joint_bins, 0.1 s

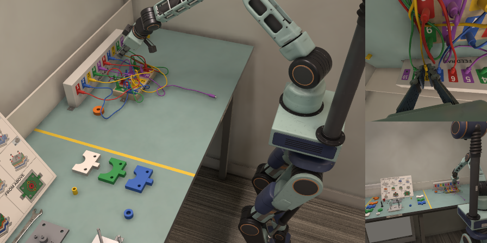R joints 17 48 20 82 -64 23 -141, 782 -103 1006, 62 -20 -76, -1 96 -26, 10. Torso joints 406. Base. Camera 27 1138 1928, 27 -69 -68, -93 -36 0

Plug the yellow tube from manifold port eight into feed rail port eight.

128 128 128 128 128 128 128 0 128 128 128 128
